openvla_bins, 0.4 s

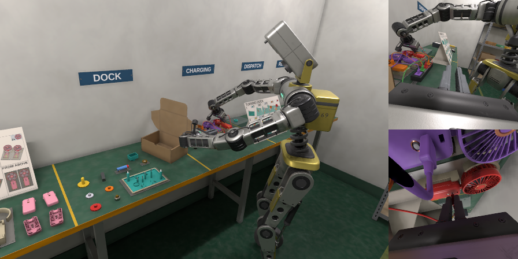R 235 -68 1832, 49 53 69, -61 -35 71, 7. L 112 13 1316, 76 -22 61, 65 33 -68, 12. Base. Camera 1507, 5 -92 -40

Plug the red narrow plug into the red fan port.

128 137 132 128 128 128 0 128 128 128 128 128 128 27 128 128 128
